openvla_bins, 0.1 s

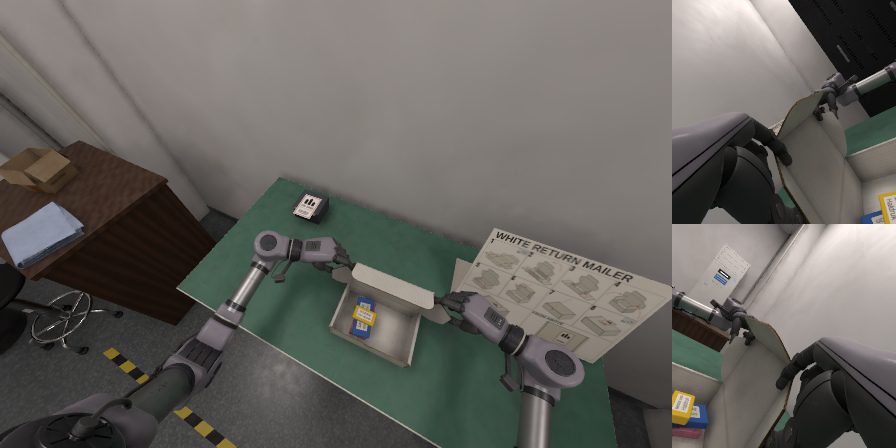R 276 222 593, -50 10 86, -50 -85 -19, 29, tips 13 16 124, 23 76 126, 5 44 74, -11 40 66, -27 38 59. L 22 130 658, 64 51 57, -77 39 51, 29, tips 13 -15 124, 23 -75 125, 5 -43 74, -11 -40 66, -27 -37 59. Base. Camera 1649, 0 -58 -81

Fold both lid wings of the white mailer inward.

126 129 128 122 129 141 72 128 128 128 128 128 128 128 128 128 128 128 128 128 128 128 129 130 127 119 122 118 76 128 128 128 128 128 128 128 128 128 128 128 128 128 128 128 128 128 128
